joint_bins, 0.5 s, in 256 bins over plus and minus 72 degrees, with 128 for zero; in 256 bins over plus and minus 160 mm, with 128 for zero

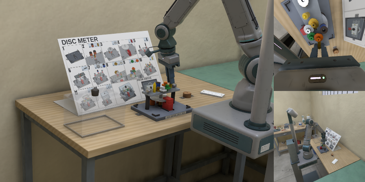R joints -52 20 -33 127 2 43 -56, 403 109 130, -5 -20 -98, 97 -26 0, 11. Torso joints 557. Base. Camera -815 1323 631, 73 -61 -31, -63 -78 5

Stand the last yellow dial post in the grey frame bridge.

129 129 129 128 129 127 128 19 128 128 128 128
